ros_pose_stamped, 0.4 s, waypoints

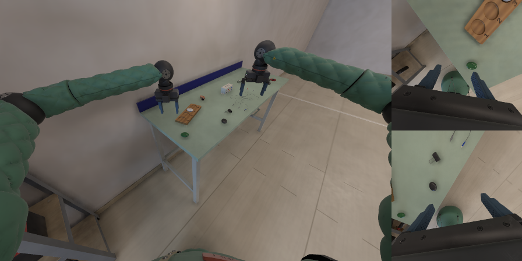R 836 -333 217, 0 0 -100, 0 -100 0, 110. L 750 130 159, -1 0 -100, -2 -100 0, 72. Camera 148 -3 563, 74 -1 -67, -2 -100 0
right_pose: {position: {x: 0.8362, y: -0.3333, z: 0.2166}, orientation: {x: -1.000, y: 0.000, z: 0.001, w: 0.000}}
right_gripper: {position: 0.1100}
left_pose: {position: {x: 0.7504, y: 0.1304, z: 0.1589}, orientation: {x: -1.000, y: 0.011, z: 0.003, w: 0.002}}
left_gripper: {position: 0.0720}

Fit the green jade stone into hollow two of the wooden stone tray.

right_pose: {position: {x: 0.8362, y: -0.3334, z: 0.2164}, orientation: {x: -1.000, y: 0.000, z: 0.001, w: 0.000}}
left_pose: {position: {x: 0.7185, y: 0.0543, z: 0.0451}, orientation: {x: -1.000, y: 0.020, z: 0.001, w: 0.002}}
